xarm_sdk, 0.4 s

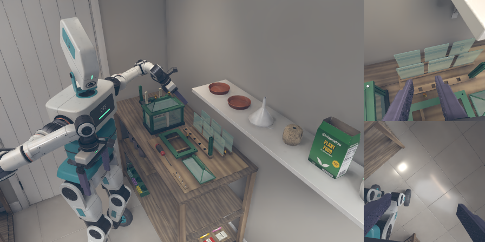R 320 -349 342, 0 0 -100, 0 -100 0, 128. L 423 420 299, 50 32 -80, 63 -77 9, 42. Base. Camera 888 -999 1159, -26 79 -56, 95 32 0
right.set_servo_cartesian([320.4, -348.7, 342.2, 179.9, -0.1, 0.0])
right.set_gripper_position(850)
left.set_servo_cartesian([422.6, 420.1, 299.4, 173.8, -36.2, 42.9])
left.set_gripper_position(281)
base.move(0.0, 0.0, 0.0)

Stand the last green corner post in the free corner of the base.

right.set_servo_cartesian([320.3, -348.9, 342.0, 180.0, 0.0, 0.0])
left.set_servo_cartesian([516.6, 349.2, 274.8, 173.1, -41.2, 42.9])
base.move(0.1, -0.1, 0.0)
